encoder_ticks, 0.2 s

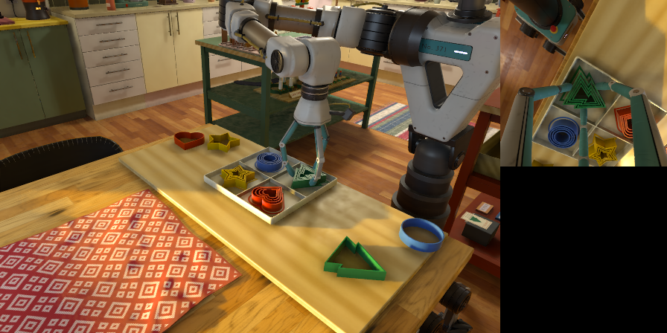R joints 111 52 -104 131 -89 81 -109, 371 -135 37, 0 1 -100, 99 13 0, 54, tips 0 -33 199, 29 16 200, -29 17 200. Torso joints 216. Base. Camera 946 400 503, -52 -70 -50, -80 59 1
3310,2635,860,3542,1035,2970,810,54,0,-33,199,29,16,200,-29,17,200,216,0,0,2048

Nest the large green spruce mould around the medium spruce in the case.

3308,2634,859,3541,1032,2969,810,39,0,-31,199,27,15,200,-27,16,200,216,0,0,2048
